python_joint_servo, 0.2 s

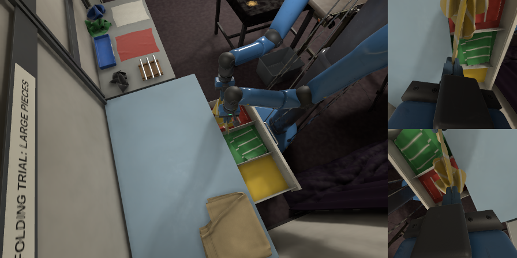R joints -22 11 94 12 -97 -55, 481 -1 973, 5 24 -97, 98 -19 0, 3. L joints -12 13 91 0 -105 -89, 505 132 968, 0 -1 -100, -98 19 0, 6. Torso joints 827. Base. Camera 743 518 1826, -7 -40 -91, -97 24 -4
right.servo_j([-0.377, 0.194, 1.637, 0.211, -1.695, -0.963])
right.gripper.move(0.003)
left.servo_j([-0.206, 0.234, 1.592, 0.000, -1.829, -1.556])
left.gripper.move(0.006)
torso.move(0.827)
base.move(0.000, 0.000, 0.000)

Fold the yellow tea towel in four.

right.servo_j([-0.399, 0.192, 1.648, 0.200, -1.699, -0.942])
right.gripper.move(0.006)
left.servo_j([-0.189, 0.217, 1.620, 0.006, -1.832, -1.571])
left.gripper.move(0.000)
base.move(0.021, -0.036, -0.031)
